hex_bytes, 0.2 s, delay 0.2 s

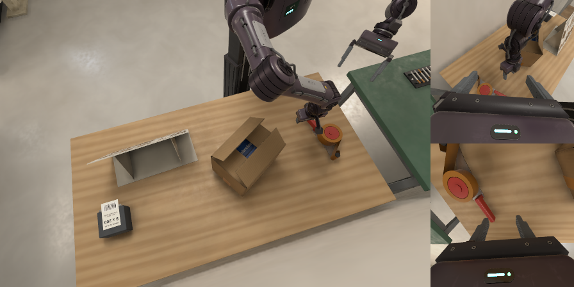R 397 892 488, 12 96 24, -97 16 -16, 60. L 497 634 543, -40 71 -58, -82 0 57, 109. Base. Camera 1069, -2 92 38, 100 3 0

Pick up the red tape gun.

84B63B9A77228B46577507FA8017F8800800800014800800800
